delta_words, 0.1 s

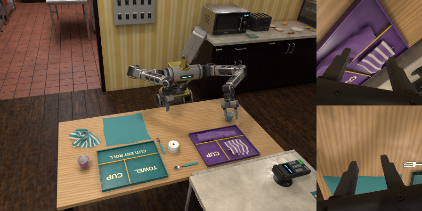R 96 1021 1395, 0 100 0, 46 0 -89, 40. L 557 1061 1355, 18 84 -51, 73 -46 -51, 63. Base. Camera 1178, 2 58 81, 100 -4 0

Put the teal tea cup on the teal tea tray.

R right 0 L right 4 down 2 away 20 tipnear 1 ccw 7 tipleft 4 open 4 B500500500
